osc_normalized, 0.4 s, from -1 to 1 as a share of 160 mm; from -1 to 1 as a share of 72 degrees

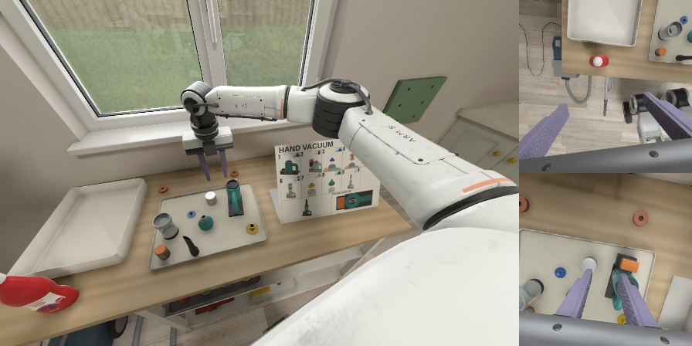R 587 -115 805, 7 -1 -100, -21 -98 0, 45. L 397 340 1010, 0 0 -100, 0 -100 0, 128. Base. Head -28 43. Camera 143 -40 1210, 64 -35 -68, -48 -88 0

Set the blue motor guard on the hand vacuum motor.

[-0.061, 0.466, -0.286, -0.016, -0.071, 0.116, 0.64, 0.000, 0.000, 0.000, 0.000, 0.000, 0.000, -1.00, 0.000, 0.000, 0.000, 0.000, 0.000]
